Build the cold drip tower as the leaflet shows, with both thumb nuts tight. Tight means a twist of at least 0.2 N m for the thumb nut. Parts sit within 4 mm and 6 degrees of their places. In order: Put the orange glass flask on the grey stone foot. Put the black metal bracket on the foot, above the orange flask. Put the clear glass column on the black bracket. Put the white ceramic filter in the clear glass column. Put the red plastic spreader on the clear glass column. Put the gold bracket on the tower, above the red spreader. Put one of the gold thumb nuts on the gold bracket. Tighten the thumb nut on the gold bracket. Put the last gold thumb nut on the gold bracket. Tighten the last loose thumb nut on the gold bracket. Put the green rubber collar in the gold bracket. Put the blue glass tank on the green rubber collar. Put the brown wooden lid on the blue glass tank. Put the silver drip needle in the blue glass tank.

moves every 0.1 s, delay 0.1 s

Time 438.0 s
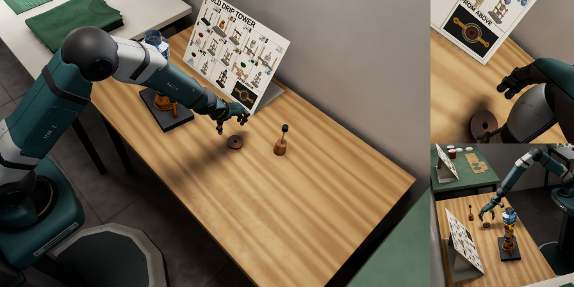C556 R514721418500600500584500554069t515505625i524588626m506589626e444601368

R506508495500501500500
R502503497
R501500499
hold
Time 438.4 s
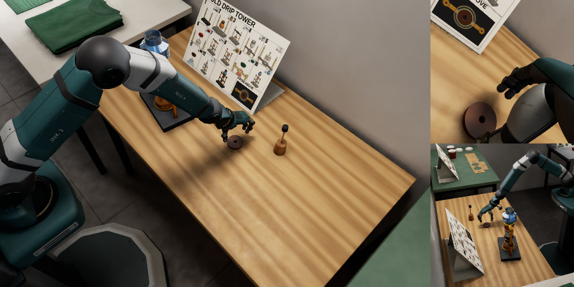C556 R517725415500600500585500552069t515505625i524588626m506589626e447605368

R500501500t500497500i500503500m500503500
R500508500
R500515500
R500518500
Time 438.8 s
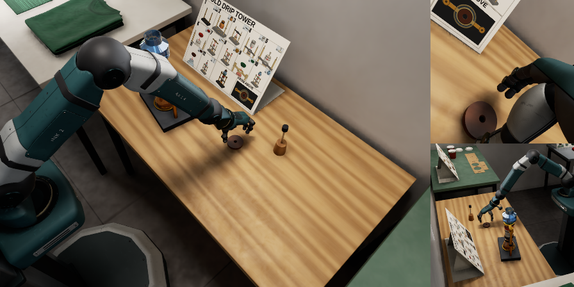C556 R517727415500600500585500552073t515503625i524590626m506591626e448605368

R500518500
R499517499
R500513500
R500507500
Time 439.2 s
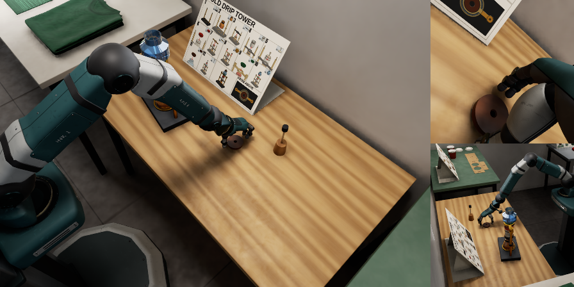C556 R517735415500600500585500552074t515502625i524591626m506591626e451611370

R500502500
hold
hold
Rt500510500i500489500m500488500
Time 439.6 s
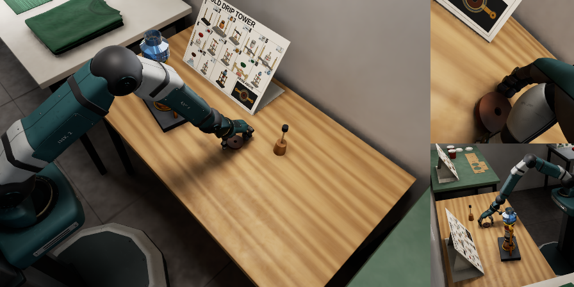C556 R517736415500600500585500552074t515502625i524591626m506591626e451612370

hold
Rt500510500i500489500m500488500
Rt500508500
Rt500498500i500499500m500499500
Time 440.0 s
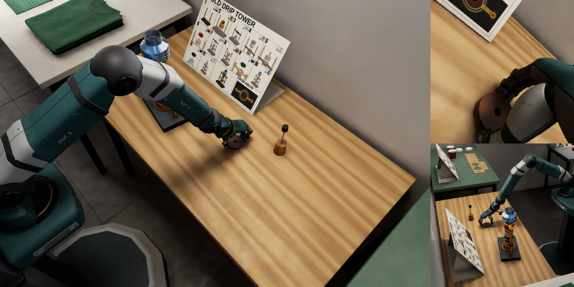C556 R517736415500600500585500552054t515511625i524580626m506580626e451612370

Rt500502500i499498500m500498499
Rt500508499i499496499m500495498
Rt500513498i499494499m500494498
hold
Rt500514498i500493499m500492499
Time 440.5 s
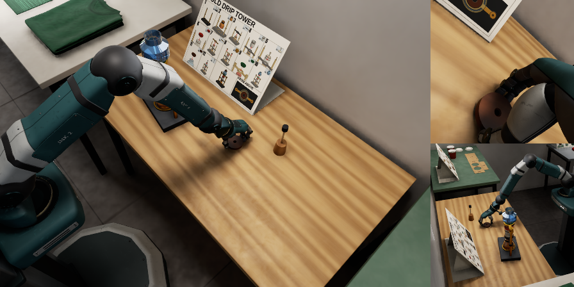C556 R517736415500600500585500552052t515512625i524578625m506578625e451612370

hold
Rt501513499
hold
R500494500
